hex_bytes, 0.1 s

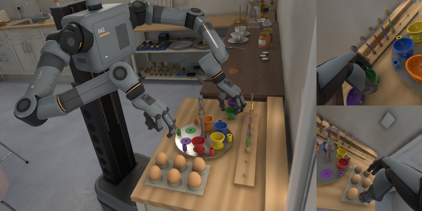R -64 488 689, 0 100 0, 82 0 -58, 67, tips 16 5 123, 27 88 124, 6 89 125, -13 40 66. L 229 607 938, 0 100 0, -80 0 59, 47, tips 17 -13 124, 26 -75 125, 6 -79 125, -13 -40 67. Base. Camera 655, -7 50 86, 99 14 0

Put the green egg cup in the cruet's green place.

8008008008008008004DA800800800800800800800800800800800800802800805800800800AE78067C57F37FE8127F58008187FB8007FE7E5800800800
